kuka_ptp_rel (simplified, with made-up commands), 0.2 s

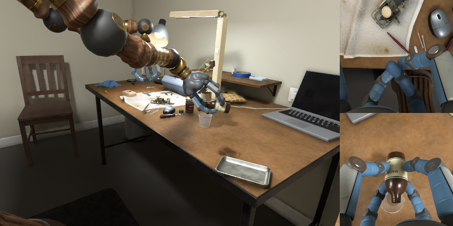R joints 8 41 -55 54 -15 -73 -138, 896 -173 110, 56 -48 -68, -82 -21 -53, 46, tips 0 -33 178, 32 0 179, 0 33 178, -33 0 179. L joints 34 51 -70 69 47 -91 164, 783 246 147, 0 0 -100, 72 -69 0, 14, tips 0 16 163, 145 0 158, 0 -17 163, 14 0 156. Torso joints 482. Camera 196 -811 398, 54 77 -34, 82 -57 2

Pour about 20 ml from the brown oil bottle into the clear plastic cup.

R: PTP_REL {A1 -2.73, A2 1.46, A3 -0.65, A4 -5.97, A5 -2.19, A6 3.04, A7 3.57}
R: GRIP(31.2)
L: PTP_REL {A1 0.05, A2 -0.02, A3 -0.02, A4 0.14, A5 -0.03, A6 -0.06, A7 0.07}
L: GRIP(12.4)
L: SET_ring({ring_x 5.7, ring_y 0.0, ring_z -7.4})
